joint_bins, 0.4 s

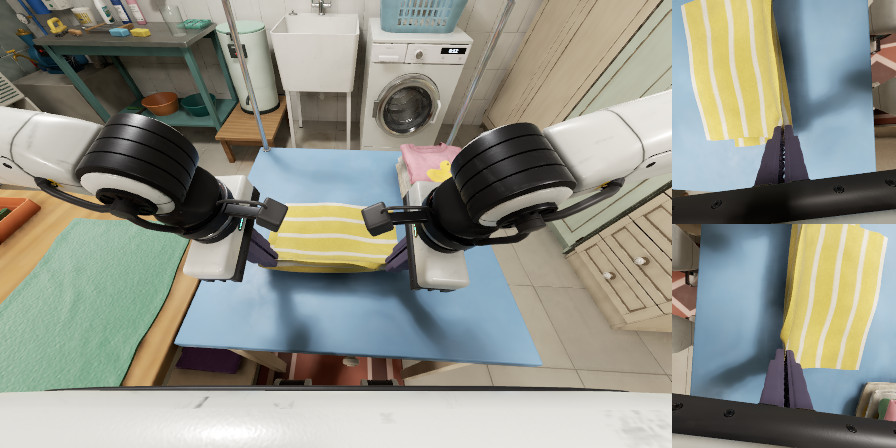R joints 119 37 -113 138 -92 67 12, 337 -104 864, 23 9 -97, 97 -5 22, 3. L joints 112 45 -107 138 -93 72 1, 347 123 864, 22 -11 -97, -97 3 -22, 3. Torso joints 266. Base. Head 0 52. Camera 145 0 1228, 61 0 -79, 0 -100 0

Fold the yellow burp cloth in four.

122 126 126 132 129 125 132 0 124 128 122 132 129 124 131 0 128 128 128 128 128 128
